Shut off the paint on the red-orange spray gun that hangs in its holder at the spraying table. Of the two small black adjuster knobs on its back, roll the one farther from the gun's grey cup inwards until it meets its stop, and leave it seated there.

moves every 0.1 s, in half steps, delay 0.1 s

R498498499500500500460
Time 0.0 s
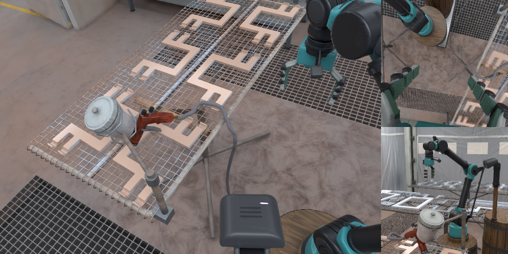C550 R566650398500600500414500551116

R493500502499496502460
R484500508499488502460
R467500518499476504500
R448502526497462508500
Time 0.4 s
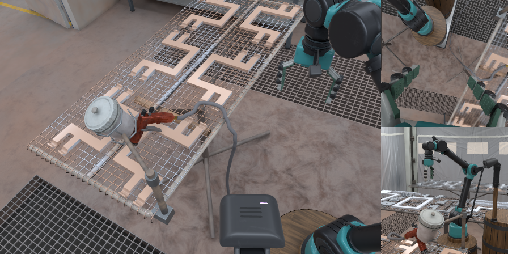C550 R563650399499600499411499545116

R432504537496448512460
R419506544496438515460
R408506549500432517460
R399506554500424520460
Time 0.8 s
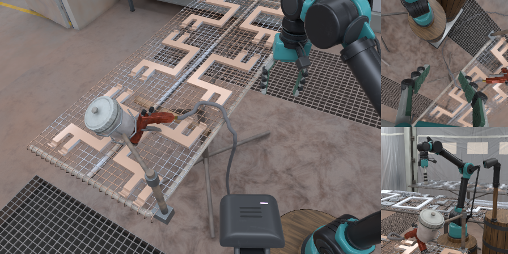C550 R548651408491599495400492505068

R393506560502420524471
R388508563505416526500
R386508562508416529500
R384506561510416530500
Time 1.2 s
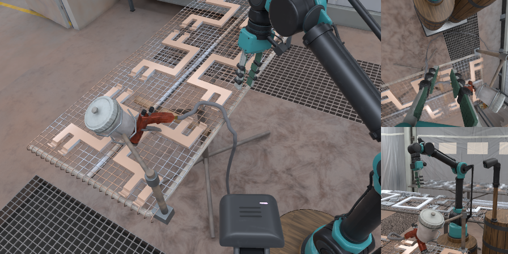C550 R524653421480597488419476447032

R387508560514418531500
R391508558516422532500
R395508554518426533500
R399510552519430532500
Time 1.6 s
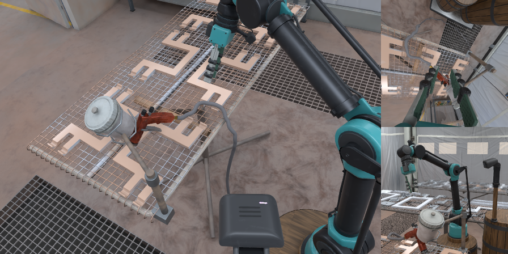C550 R499655435468593481470471409032

R408512546520436530500
R414514541518442529500
R425514534517448528500
R432514527516454525500
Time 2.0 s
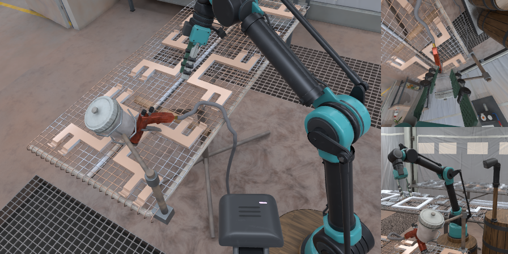C550 R479659445459588476521484404032

R443516520516462522500
R452518514514468518500
R462518507511474516500
R472516501510480513500
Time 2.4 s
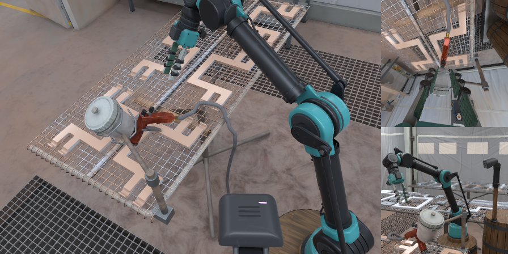C550 R467663449454584473549499413032

R481512498507486510500
R488510496505490506500
R495506496502494504500
R499500494
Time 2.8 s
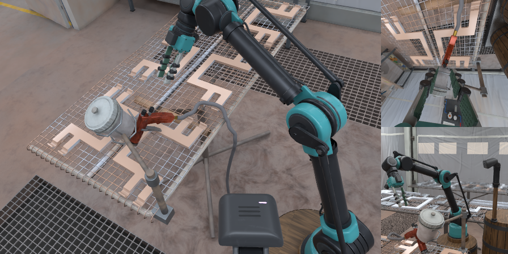C550 R463667449451583472558507419032

R502498497502500501500
hold
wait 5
R502496497
R504494495
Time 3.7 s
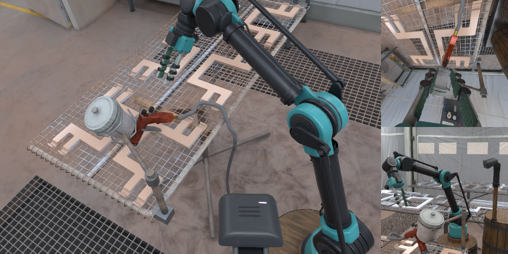C550 R463667449451582472558507419032

hold
hold
hold
R494506491
R489518484
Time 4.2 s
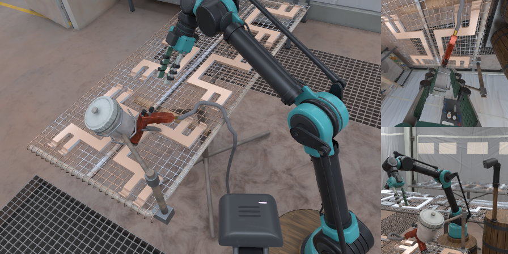C550 R463667449451582472558507419032

R486528479499500502500
R482532477
R480536477
R478538479
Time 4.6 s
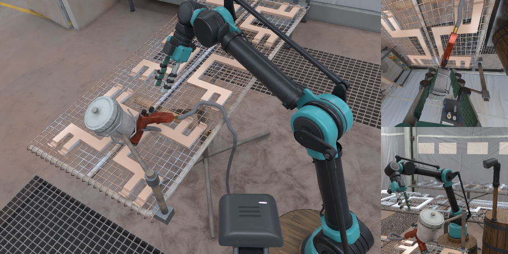C550 R459674445450582472558507419032

R477536480499500502500
R477534480
R480532483
R484530485
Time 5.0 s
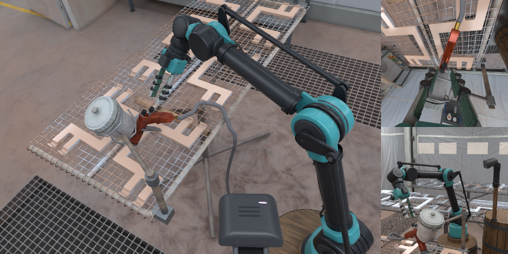C550 R454683441449581471558507419032

R484526488
R486520489
R489516492
R492512491
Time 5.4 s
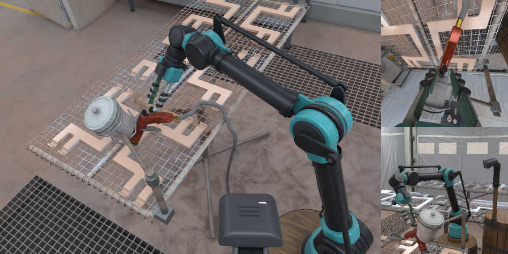C550 R450689439449581471558507419032

R495508494
R498502496
hold
hold
hold
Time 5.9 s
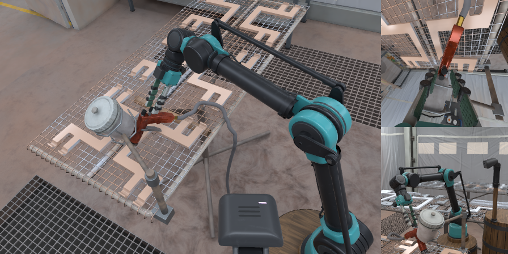C550 R449691438449581471558507419032

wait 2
R503500500499500502482
hold
R503498500
R501498498498504499500
R501498498488522493500
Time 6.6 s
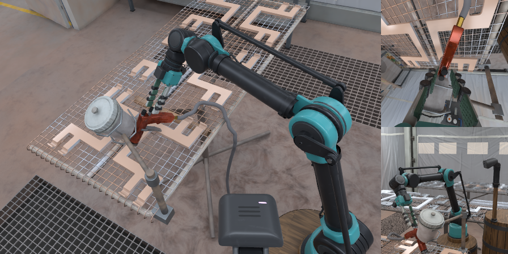C550 R449691438449581471558507419031

R501496498474542485500
R501496498462562477500
R502496497453576472500
R502496497449580472496
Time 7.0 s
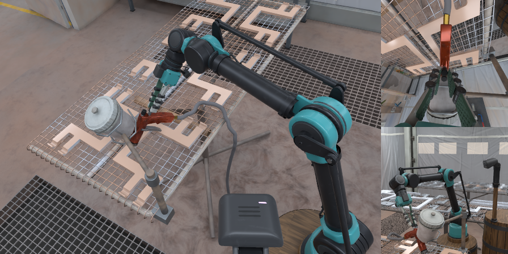C550 R449691438449581471531486406017

R501496498447582470500
R501496498447582470500
R501496498447582470500
R501496498447582470500
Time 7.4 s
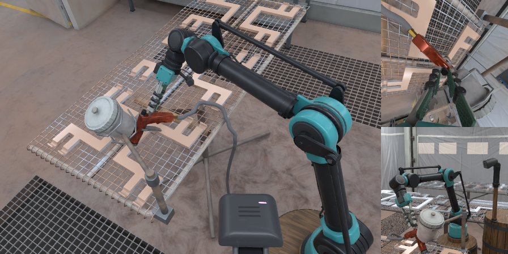C550 R449691438449581471466450420017

R501496498447582470500
R501496498447584470500
R501496498448584469500
R501496498450582470500
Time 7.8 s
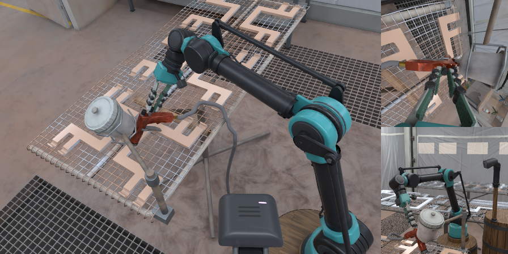C550 R449691438449581471420443480017

R501498498449582472500
R501498498447582470500
R501498498448582469500
R502498497448584469500
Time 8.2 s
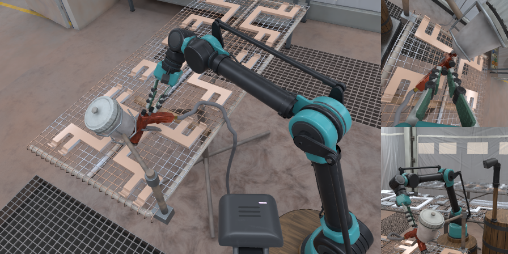C550 R449691438449581470420468551017

R502498497450584470500
R501498498450582470500
R501498498449580472500
R502498497452576471500
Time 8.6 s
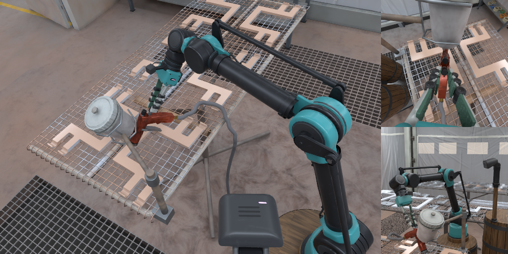C550 R449691438449581471466512593017

R502498497456568475500
R502498497466556479500
R502498497472544484500
R501496498480534487500
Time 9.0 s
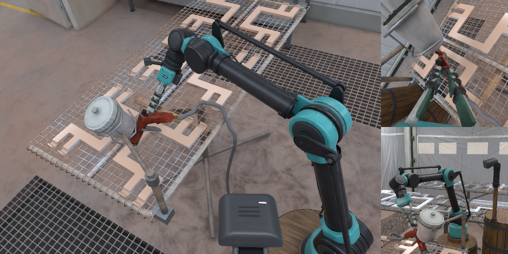C550 R449691438449581471520544588017

R501496498484524491500
R501498498491512496500
hold
hold
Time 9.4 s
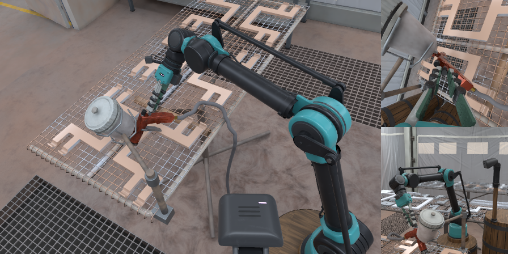C550 R449691438449581471538552576017

hold
hold
R502496497500500500523
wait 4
R501498498
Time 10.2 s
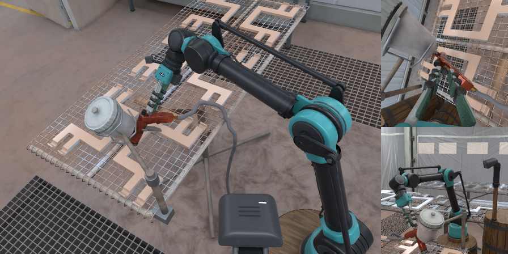C550 R449691438449581471539552576024

hold
hold
R507488500
R517472508
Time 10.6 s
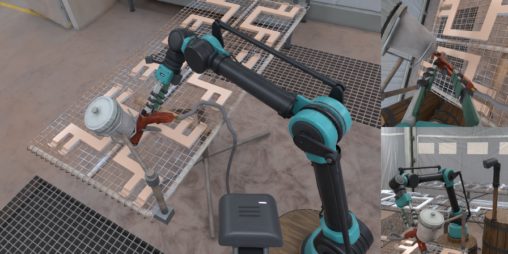C550 R449691438449581470538552576040

R529452514
R540436520
R542432521
R538438519
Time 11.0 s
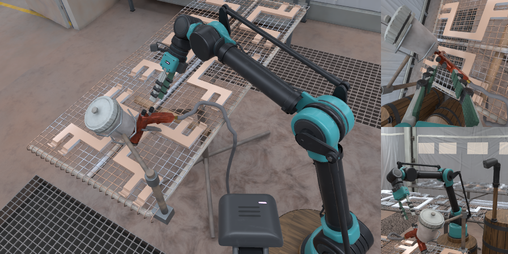C550 R456680442449581471539552576040

R526456512
R514478505
hold
hold
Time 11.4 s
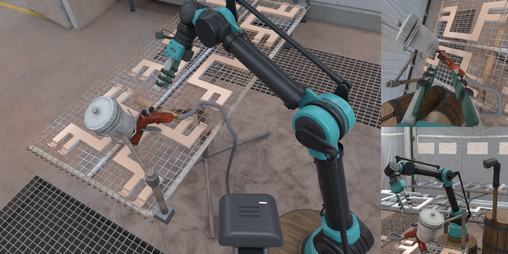C550 R460673445449581470539552576040

hold
hold
hold
hold
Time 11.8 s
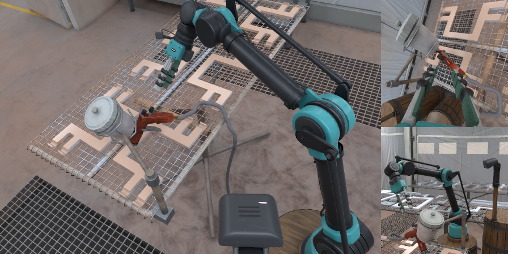C550 R460673445449581470539552576040

hold
hold
hold
hold
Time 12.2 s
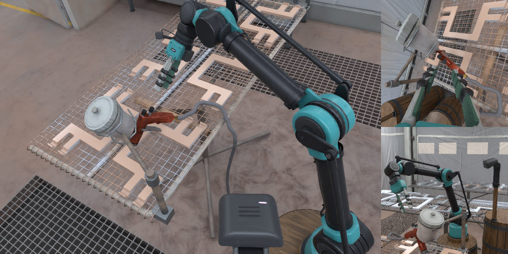C550 R460673445449581470538552576040

done
